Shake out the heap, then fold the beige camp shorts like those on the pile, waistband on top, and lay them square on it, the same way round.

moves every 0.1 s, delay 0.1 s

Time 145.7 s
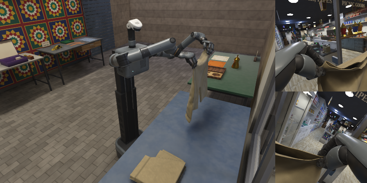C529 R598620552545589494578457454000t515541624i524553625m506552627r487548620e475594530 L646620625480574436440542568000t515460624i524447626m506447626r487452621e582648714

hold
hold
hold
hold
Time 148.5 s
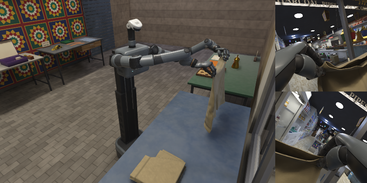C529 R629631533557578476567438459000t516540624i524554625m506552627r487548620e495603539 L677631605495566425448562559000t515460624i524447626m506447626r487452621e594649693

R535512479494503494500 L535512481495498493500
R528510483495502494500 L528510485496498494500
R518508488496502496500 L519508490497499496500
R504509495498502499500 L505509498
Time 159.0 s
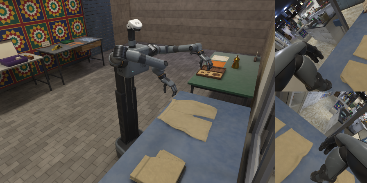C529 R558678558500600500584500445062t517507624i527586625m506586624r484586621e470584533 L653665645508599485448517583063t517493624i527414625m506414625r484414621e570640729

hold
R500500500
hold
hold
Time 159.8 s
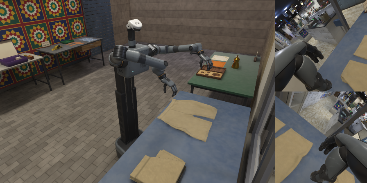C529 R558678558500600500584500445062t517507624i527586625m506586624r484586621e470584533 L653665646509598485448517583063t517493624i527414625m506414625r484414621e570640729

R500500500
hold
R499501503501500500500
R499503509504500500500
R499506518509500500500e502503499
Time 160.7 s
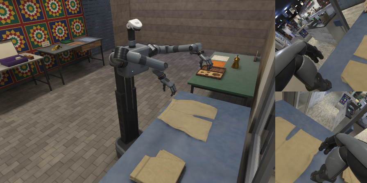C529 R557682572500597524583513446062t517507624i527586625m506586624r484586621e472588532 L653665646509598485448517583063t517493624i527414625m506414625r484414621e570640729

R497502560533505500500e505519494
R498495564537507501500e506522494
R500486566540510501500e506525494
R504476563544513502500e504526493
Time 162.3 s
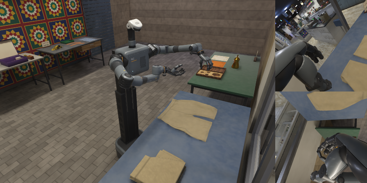C529 R588644595592460494538582543062t517507624i527586625m506586624r484586621e475634528 L653665646509598485448517583063t517493624i527414625m506414625r484414621e570640729

R499513458539524520500e492508499
R494515466538522520500e492507499
R489517474536520520500e492506499
R484518483534518520500e493505499
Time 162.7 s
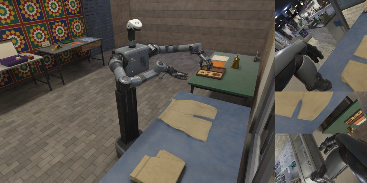C529 R587654573583513446539555574062t517507624i527586625m506586624r484586621e471639527 L653665646509598485448517583063t517493624i527414625m506414625r484414621e570640729

R480518489533517520500e492505499
R477516496531515520500e492505499
R475513502529513520500e492505499
R473511507527512520500e493504499
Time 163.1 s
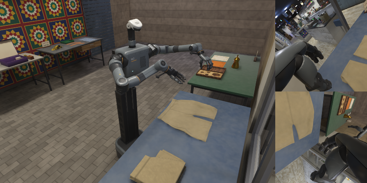C529 R578663570559561447546528584062t517507624i527586625m506586624r484586621e467641527 L653665646509598485448517583063t517493624i527414625m506414625r484414621e570640729

R473507510524510519500e494503499
R473504512522508518500e493504499
R473501513520506517500e494504500
R474499514518505516500
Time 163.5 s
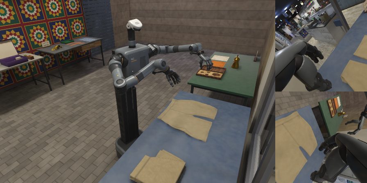C529 R565667575532589468553511584062t517507624i527586625m506586624r484586621e464643527 L653665646509598485448517583063t517493624i527414625m506414625r484414621e570640729

R475498513516504515500
R477496512514503513500
R480495511511502511500
R483495510509501510500
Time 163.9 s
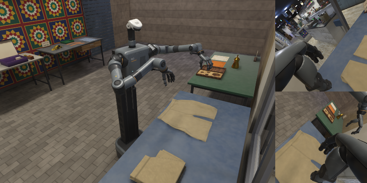C529 R555666581514598486556504583062t517507624i527586625m506586624r484586621e462643527 L653665646509598485448517583063t517493624i527414625m506414625r484414621e570640729

R486495508508501508500
R489496506506501506500
R492497504504500504500
R495498502502500503500
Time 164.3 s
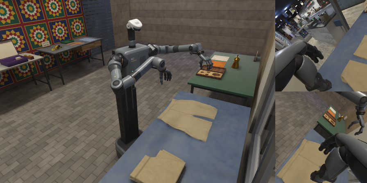C529 R549664585502600498557500582062t517507624i527586625m506586624r484586621e461644526 L653665646509598485448517583063t517493624i527414625m506414625r484414621e570640729

hold
hold
hold
hold
hold
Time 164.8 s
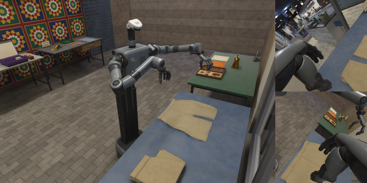C529 R547664585500600500557500582062t517507624i527586625m506586624r484586621e460644526 L653665646509598485448517583063t517493624i527414625m506414625r484414621e570640729

R500500501
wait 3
R500501500 L500501500
R500504500e500506501 L500504500e500501501
R500508500e500511501 L500508500e500506501
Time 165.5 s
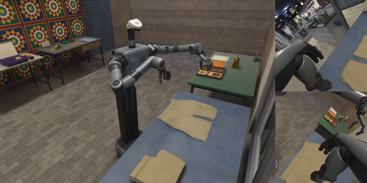C529 R547664586500600500557500582062t517507624i527586625m506586624r484586621e461644526 L653665646509598485448517583063t517493624i527414625m506414625r484414621e570640729

R500512499e500514500 L500513500e500513500
R500516499e499517500 L500516500e501517500
R500521500e499520500 L500521500e500520500
R500524500e498522500 L500524500e500521500
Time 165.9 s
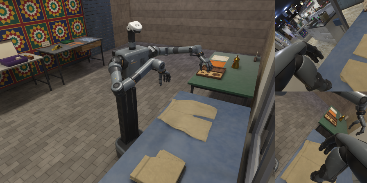C529 R547670586500600500557500582062t517507624i527586625m506586624r484586621e461652527 L653672646509598485448517583063t517493624i527414625m506414625r484414621e570647729

R500525500e498522500 L499524500e500521500
R500522500e499521500 L499521500e500521500
R499519500e500520500 L500519500e500520500
R499519500e500520500 L500519500e501520500
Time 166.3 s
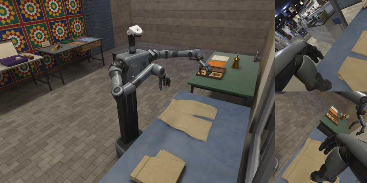C529 R547680586500600500557500582062t517507624i527586625m506586624r484586621e460661527 L653682646509598485448517583063t517493624i527414625m506414625r484414621e570656729

R500521500e500521500 L500521500e500521500
R500521500e500521500 L500521500e500521500
R500520500e500521500 L500520500e500521500
R500520500e500521500 L500520500e500520500
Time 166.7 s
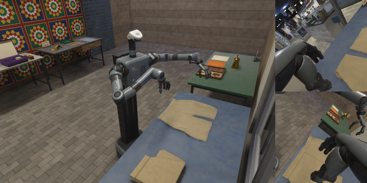C529 R547688586500600500557500582062t517507624i527586625m506586624r484586621e460668527 L653690646509598485448517583063t517493624i527414625m506414625r484414621e570663729

R500520500e500520500 L499520500e500520500
R500520500e500520500 L499520500e500520500
R500519500e500519500 L500518500e501520500
R500520500e499520500 L500520500e501520500
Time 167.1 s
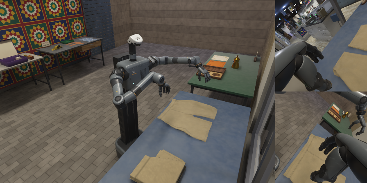C529 R547697586500600500557500582062t517507624i527586625m506586624r484586621e460677527 L653698646509598485448517583063t517493624i527414625m506414625r484414621e570672729

R500520500e499520500 L500521500e500520500
R499518500e500519500 L500518500e501519500
R499519500e500520500 L500518500e501519500
R500521500e500521500 L500520500e500520500
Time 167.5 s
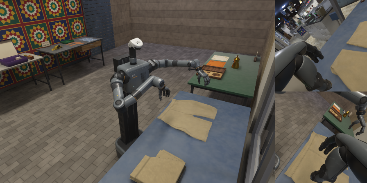C529 R547706586500600500557500582062t517507624i527586625m506586624r484586621e460685527 L653707646509598485448517583063t517493624i527414625m506414625r484414621e570680729

R500520500e500520500 L500521500e500521500
R500519500e500519500 L500520500e500520500
R500520500e499520500 L499520500e500520500
R500520500e500520500 L499519500e500519500
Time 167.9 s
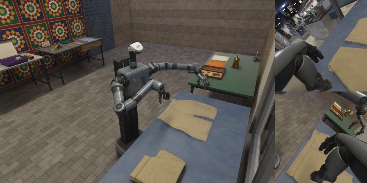C529 R547715586500600500557500582062t517507624i527586625m506586624r484586621e460696527 L653717646509598485448517583063t517493624i527414625m506414625r484414621e570691729

R500519500e500520500 L500518500e501519500
R500518500e500519500 L500518500e501519500
R500519500e499519500 L500520500e500520500
R500518500e499518500 L500519500e500519500
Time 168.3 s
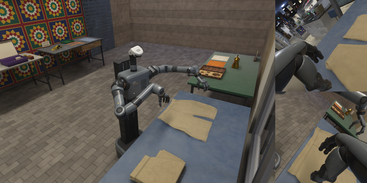C529 R547723586500600500557500582062t517507624i527586625m506586624r484586621e460702527 L653724646509598485448517583063t517493624i527414625m506414625r484414621e570697729

R499517500e500518500 L500517500e501517500
R499517500e500518499 L500516500e501518500
R500515500e501518499 L500514500e501519500
R500511500e501514499 L500511500e501515500
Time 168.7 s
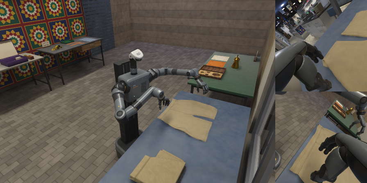C529 R547731586500600500557500582062t517507624i527586625m506586624r484586621e461712527 L653733646509598485448517583063t517493624i527414625m506414625r484414621e570707729

R500506500e501508500 L499507500e501508500
R500502500 Le500502500
hold
hold
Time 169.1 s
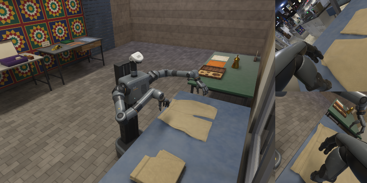C529 R547733586500600500557500582062t517507624i527586625m506586624r484586621e461714527 L653735646509598485448517583063t517493624i527414625m506414625r484414621e570709729

hold
L507501497501499501500t500496500i500504500m500504500r500504500
L514500494501498501500t500490500i499509500m500510500r501510500
L521501491501497502500t500497500i500501500m500501500r501506500
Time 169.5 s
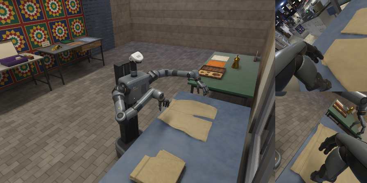C529 R547733586500600500557500582062t517507624i527586625m506586624r484586621e461714527 L656735645508599486446516583055t517489624i527418625m506418625r484418621e573708727

L526503489502496503500t501485498i499507499m500504499r500505500
L527504488502496503500t500498500i500504500m500504500r500503500
L525504487502495503500t500497500m500505500r500504500
L523505488502495503500t499501501i500503500m500504500
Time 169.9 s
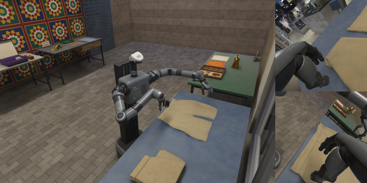C529 R547734586500600500557500582062t517507624i527586625m506586624r484586621e461714527 L665737640504599489442511580042t517482623i526423625m506422625r485423621e580702722

L521506489501495502500t500488498i500506499m500502499
L519508489501495502500t500499500i500502500m500502500
L517510489502495503500t501494499i500504500m500503500
L515510489502495503500t500505501i500498501m500500501
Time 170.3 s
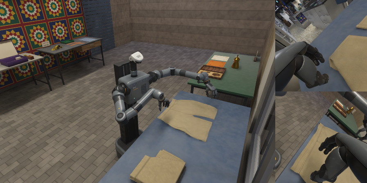C529 R547734586500600500557500582062t517507624i527586625m506586624r484586621e461714527 L674740635500600492436506576034t517477623i526427624m506425624r485425621e588699714

L514510489502495503500
L512511490502496503500i500498500m500499500
L510512490501496502500
L507514489501496501500
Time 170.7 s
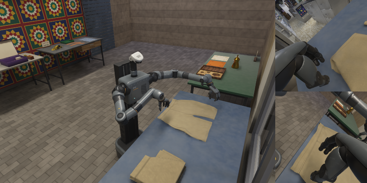C529 R547734586500600500557500582062t517507624i527586625m506586624r484586621e461714527 L680745629495600495430500571038t517481624i526426625m506425625r485425621e594703703

L505517489
L502520489500498500500
L500523489
L499524492500498499500
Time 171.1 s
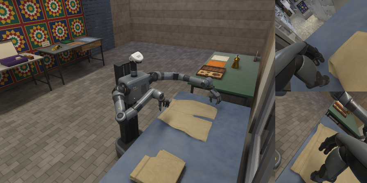C529 R547734586500600500557500582062t517507624i527586625m506586624r484586621e461714527 L681752625495600496428499569038t517481624i526426625m506425625r485425621e595707699

L499523495
L499518498
L500513499
L500506499
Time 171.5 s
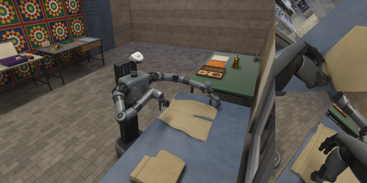C529 R547734586500600500557500582062t517507624i527586625m506586624r484586621e461714527 L681761623496600496427500568038t517481624i526426625m506425625r485425621e595712697

L499502499
hold
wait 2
L500501500
L499502499
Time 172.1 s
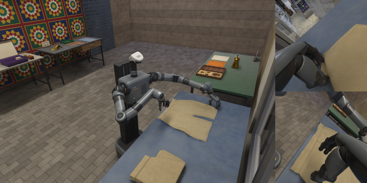C529 R547734586500600500557500582062t517507624i527586625m506586624r484586621e461714527 L680762623496600496427500568038t517481624i526426625m506425625r485425621e595712697

L499502499
hold
hold
Lt500495500i500505500m500505500r500505500
hold
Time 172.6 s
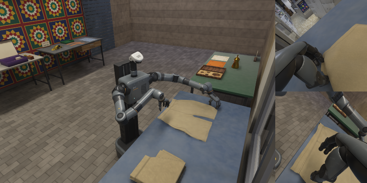C529 R547734586500600500557500582062t517507624i527586625m506586624r484586621e461714527 L680762623496600496427500568038t517481624i526426625m506425625r485425621e594712697

Lt500495500m500505500r500505500
Lt500496500i500505500m500505500r500505500
Lt500496500i500505500m500505500r500505500
Lt500496500i500505500m500505500r500505500
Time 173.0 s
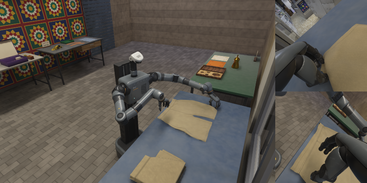C529 R547734586500600500557500582062t517507624i527586625m506586624r484586621e461714527 L680762623496600495427500568026t517475624i525432625m506432625r486432621e595712697

Lt500496500i500505500m500505500r500505500
Lt500496500i500505500m500505500r500505500
Lt500495500i499505500m500505500r500505500
Lt500495500i499506500m500505500r500505500
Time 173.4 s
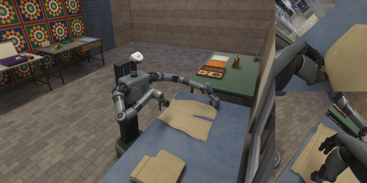C529 R547734586500600500557500582062t517507624i527586625m506586624r484586621e461714527 L680762623496600496427500568014t517470624i525438625m506439625r486439621e595712697

Lt500495500i499506500m500505500r500505500
Lt500495500i499507500m500505500r500505500
Lt500494500i499507500m500505500r500505500
Lt500494500i499507500m500506500r500505500
